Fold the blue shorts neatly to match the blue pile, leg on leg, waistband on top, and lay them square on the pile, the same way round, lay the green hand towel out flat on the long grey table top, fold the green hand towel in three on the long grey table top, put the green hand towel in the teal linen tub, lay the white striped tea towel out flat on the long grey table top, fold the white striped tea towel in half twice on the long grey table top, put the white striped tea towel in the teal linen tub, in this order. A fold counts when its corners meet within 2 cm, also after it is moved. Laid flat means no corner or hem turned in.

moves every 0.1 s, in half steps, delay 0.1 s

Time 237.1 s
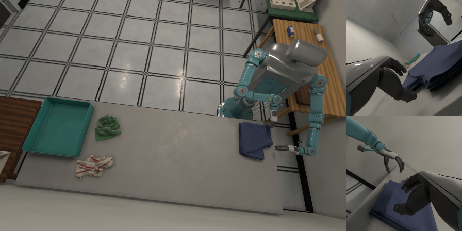C567 R728815369515596475483478404046t515516624i521577625m504577625e653775421 L740827318433574506574567492061t515492625i521416626m504416625e810789374

hold
hold
hold
L504500504502500504500t500498500i500501500m500501500
L509502509501500506500i500502500
L512506516502500508500t500500499m500502500
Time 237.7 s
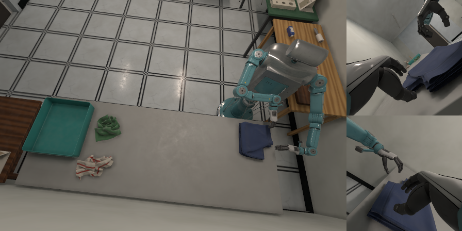C567 R727814368515595474483477404046t515516624i521577625m504577625e652774421 L740827318432573507573568492060t515491625i521416626m504416625e810790374

L512506521503500510500t500497500i500505500m500505500
L511508526501500511500t500496500i500505500m500505500
L510510529501500511500t500495500i500505500m500505500
L507512532502500513500t500496500i500505500m500505500
L503512534502500513500t500496500i500505500m500505500
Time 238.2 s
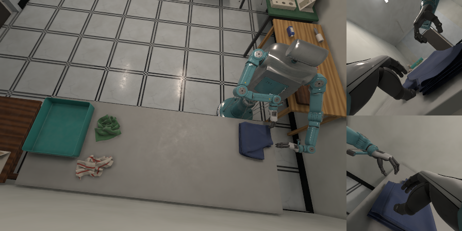C567 R727815368515595474483477404046t515516624i521577625m504577625e652774421 L743829324427568507567574493050t516487625i521422626m504421625e814794379

L494514532501500511500t499496500i500505500m500505500e512514523
L487514529501500506500t499496500i500504500m500504500
L485510523500500504500t500495500m500503500
L486508516502500504500t500495500i500502500m500502500
L485504510501500502500t500499500
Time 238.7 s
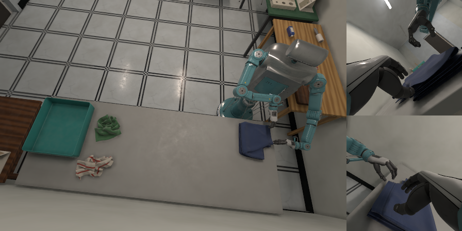C567 R727815368515595474483477404046t515516624i521577625m504577625e652774421 L741832332422562508561579494037t515481625i521429626m504428625e816798384

L484504503t500495499i500505499m500503499
L485502501t500497500i500501500m500501500
L485500501t500497500i500502500m500501500
L486500503499500498500t500494499i500503500m500502500
L486502503t500499500i500501500m500501500
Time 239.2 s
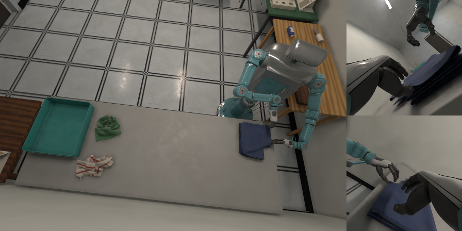C567 R727814368515595474483477404046t515516624i521577625m504577625e652774421 L737833333421561508561579494030t515476624i521432625m504431625e814799385

L485502501t500496499i500503499m500502499
L485502501t500499500i500501500m500502500
L491502500499500498500m500501500
L500502500t500497500i500502500
Lm500504500
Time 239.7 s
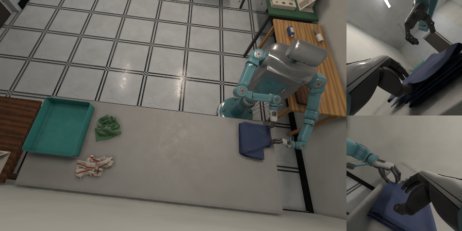C567 R727814368515595474483477404046t515516624i521577625m504577625e652774421 L734833333422562508562578494023t515472624i521435625m504433625e813800385

L504502500502500499500t500499500i500501500m500501500
L504502500501500497500t500496499i500503499m500502499
L504504500t500498500i500503500m500503500
Lm500504501
L502504499t499499501i500502501
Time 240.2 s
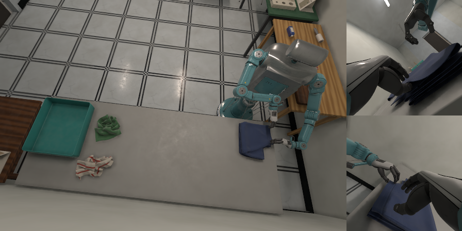C567 R727814368515595474483477404046t515516624i521577625m504577625e652774421 L735834333423563508563578494015t516468623i521439625m504437625e813799385

L502502499t499498501i500503501m500504500
Lt500497500i500503500
hold
Lt501494498i500504498m500503499
Lt500501500i500501500m500499500
Lt500498500i500502500m500501500
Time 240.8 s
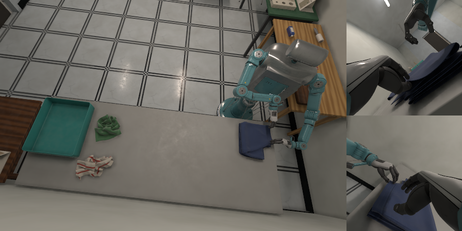C567 R727815368515595474483477404046t515516624i521577625m504577625e652774421 L735834333423563508563578494005t516463623i521444624m504443625e813799385

Lt500497499i500502499
hold
Lt500496499i500502499m500502499
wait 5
L499498498
L498496496
L496494496
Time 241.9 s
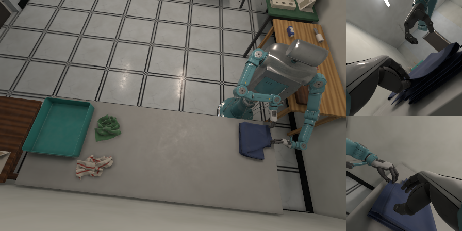C567 R727815368515595474483477404046t515516624i521577625m504577625e652774421 L735834333423563508563578494001t516460623i521445624m504444624e813799385

L494494496
L493496495
L492498493
L489500492
L488500493
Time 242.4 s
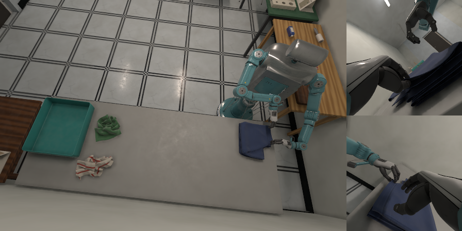C567 R727814368515595474483477404046t515516624i521577625m504577625e652774421 L733833332423563508563578494001t516460623i521445624m504444624e812799384

L488500493
L490500494
L492500497
L495500498
hold
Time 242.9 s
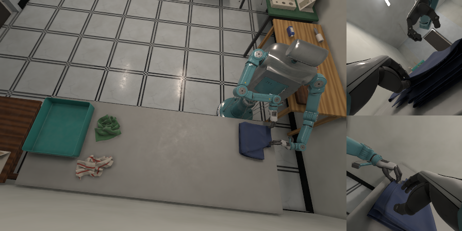C567 R727815368515595474483477404046t515516624i521577625m504577625e652774421 L731833330423563508563578494001t516460623i521445624m504444624e809799382

L499500498
hold
hold
L500500500499500498500
L500500500499500494500t500500501i500501500
L498500501498500487500t500504501i500496501m500498501
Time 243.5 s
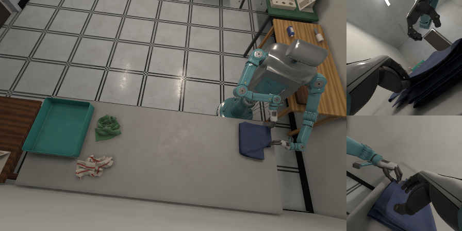C567 R727814368515595474483477404046t515516624i521577625m504577625e652774421 L730833330423563508563577494001t516460623i521445624m504444624e808799382

L498500501499500480500t499504501
L498498501497500475500i500497501
L500498500497500470500e531474487
L498500501497500468500
L500500500497500468500
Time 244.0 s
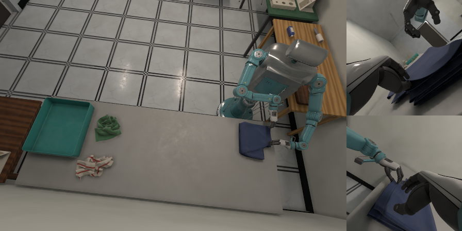C567 R727815368515595474483477404046t515516624i521577625m504577625e652775421 L730833330434575506575566492007t515464624i521442625m504442625e814795380

L500500500497500468500t500503500i500498500m500497500
L501500502497500468500
L501502502496500469500t500503500i500497500m500497500
L502502499497500472500t500504500i500496500m500496500
L504500498497500477500
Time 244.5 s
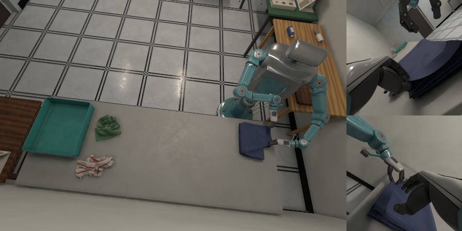C567 R727814368515595474483477404046t515516624i521577625m504577625e652775421 L731834330459591504591541491011t515466624i521440625m504440625e818787375

L504500498497500481500t500505500i500495500m500495500
L504500500499500485500i500497500m500497500
L503500501500500487500t500506500i500495500m500495500
L504500500499500489500t500503500i500498500m500498500
L504500500498500492500t500506500i500495500m500495500
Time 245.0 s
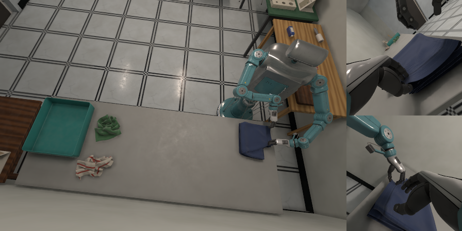C567 R727814368515595474483477404046t515516624i521577625m504577625e652775421 L733835330478598502597522491024t515472624i521434625m504433625e817783372

L506498499499500494500t500503500i500497500m500497500
L504494500501500497500t500505500i500495500m500495500
L504492500501500502500
L504490500500500504500
L504488500
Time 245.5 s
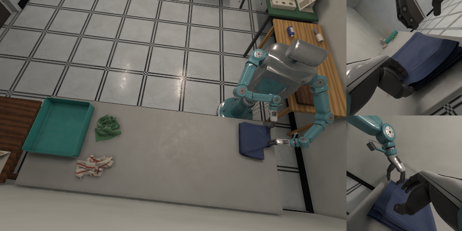C567 R727815368515595474483477404046t515516624i521577625m504577625e652775421 L734834330482598502598518491036t515479624i521427625m504427625e818782371

L504488498500500504500t501502500i500498500m500499500e508490498
L504488498501500506500m500499500
L505490497502500508500
L506490499500500509500
L506490499500500509500
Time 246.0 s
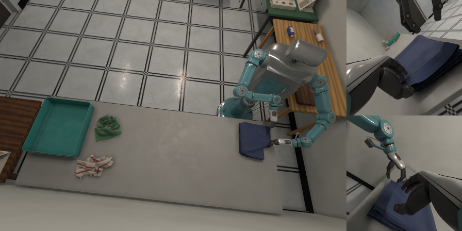C567 R727814368515595474483477404046t515516624i521577625m504577625e652774421 L735831330477597502597523491040t515481624i521425625m504426625e820780372

L505488497502500508500
L505490497502500508500t500502500i500499500m500498500
L506492495501500511500
L506494495501500511500
L507494492501500511500
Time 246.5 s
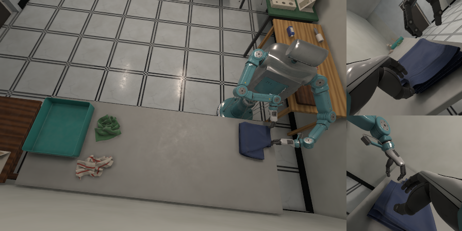C567 R727815368515595474483477404046t515516624i521577625m504577625e652774421 L737828329469595503595531491043t515482624i521424625m504424625e822781373

L507494492501500511500
L507494492502500513500t500501500i500499500m500499500
L507496492502500513500i500498500
L507496492502500513500m500499500
L506496490501500511500
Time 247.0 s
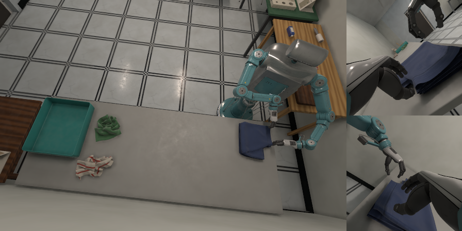C567 R727814368515595474483477404046t515516624i521577625m504577625e652774421 L738826327459591504591541491045t515483624i522423625m504423625e823783375

L506496490501500511500
L506498490501500511500
L506498490502500513500t500502500i500499500m500499500
L506498490502500513500
L508500489500500513500m500499500
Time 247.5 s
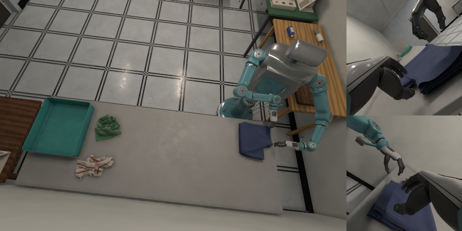C567 R727814368515595474483477404046t515516624i521577625m504577625e652774421 L739825325451587505586550492046t515483624i522422625m504423625e821785376

L508500489499500512500
L506500490501500511500
L506500490501500511500i500499500m500499500
L505500488502500513500
L506500490501500511500
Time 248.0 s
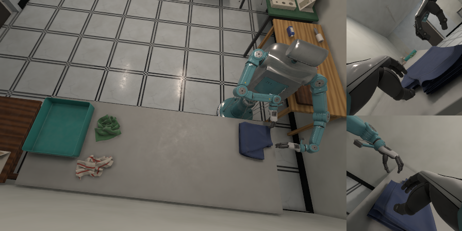C567 R727814368515595474483477404046t515516624i521577625m504577625e652774421 L741825322440580505580560492049t515485624i522421625m504421625e818787376

L504500494501500506500
hold
hold
Li499501500
L502504504500500504500m500501500
L502508508502500508500t500497500i500503500m500503500
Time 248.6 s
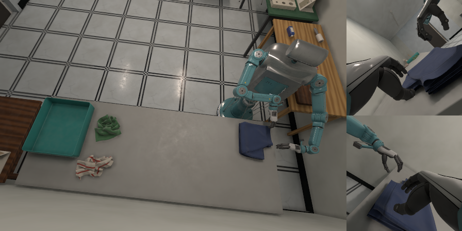C567 R727814368515595474483477404046t515516624i521577625m504577625e652774421 L742825320436577506576564493049t515485624i522421625m504421625e816788375

L502514513502500513500i500501500m500501500
L502518517502500517500t500494500i500503500m500501500
L500522522503500519500t500496500i500504500m500504500
L497524526503500519500t500498500i500502500m500502500
L490522525501500515500i500501500
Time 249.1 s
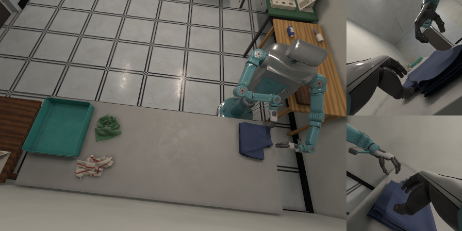C567 R727815368515595474483477404046t515516624i521577625m504577625e652774421 L742828324427568507568573494041t515480624i521425625m504423625e815793379

L485520523501500511500t500501500i500501500m500501500
L484514517501502506500t500498500i500503500
L486508512500500504500t500499500i500502500m500502500
L486504507t500500501m500501500
L484504503500500500500t500496500i500502500m500502500e498498496
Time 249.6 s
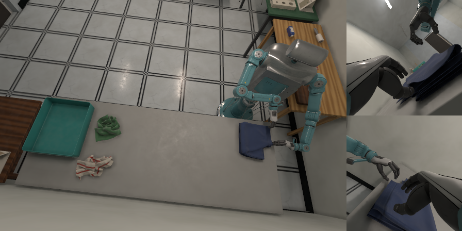C567 R727814368515595474483477404046t515516624i521577625m504577625e652774421 L738832329421561508561579494037t515479624i521428625m504426625e812797382

L485502501t500499500m500502500e497496495
L487500500501500497500i500501500m501500500
L485500501t500496500i500503500m500501500
L483500502499500498500t500498500i500502500m500502500
L484502503499500498500t500499500i500501500m500501500
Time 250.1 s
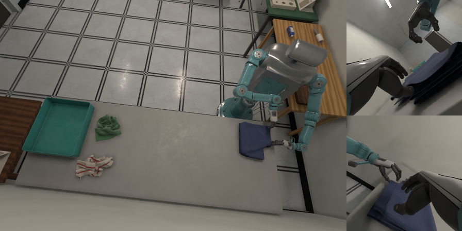C567 R727814368515595474483477404046t515516624i521577625m504577625e652775421 L734833330422562508561579494034t515477624i521430625m504428625e811798382

L487502502499500498500t500496499i500503499m500502499
L494502501499500498500t500496500i500503500m500504500
L499502498i500504500
L504502498t500497501m500504501
L504502500t500497500i500504500m500504500
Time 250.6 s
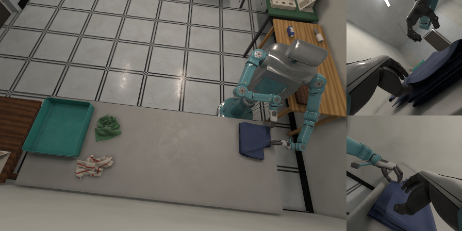C567 R727814368515595474483477404046t515516624i521577625m504577625e652775421 L731833330422563508562578494025t515473624i521434625m504431625e810798382

L504502500501500497500t500496500i500504500m500505500
Lt500495500i500504500m500505500
L503502501i500504500m500505500
L503504501i500501500m500502500
Lt500496498i500503499m500502499
